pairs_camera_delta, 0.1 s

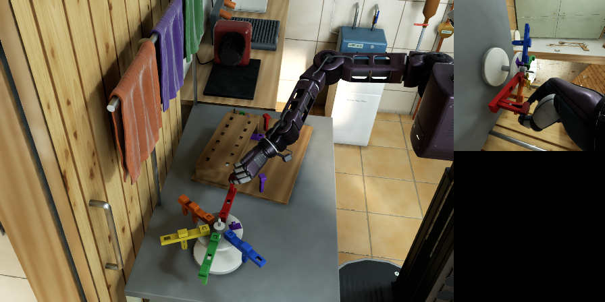R 22 76 1332, -76 38 52, -24 58 -78, 11, tips 13 23 104, 13 56 105, 5 37 53, -8 35 47, -18 35 42. Base. Camera 1093, 2 -76 -65

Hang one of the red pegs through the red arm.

position x=-1 y=+10 z=+8 grip=-11 thumb thumb_x=+1 thumb_y=+15 thumb_z=-4 index index_x=+2 index_y=-14 index_z=-4 middle middle_x=+0 middle_y=+0 middle_z=+0 ring ring_x=+0 ring_y=-1 ring_z=+1 little little_x=+0 little_y=+0 little_z=+0 | base forward=+0 left=+0 turn_left=+0.0
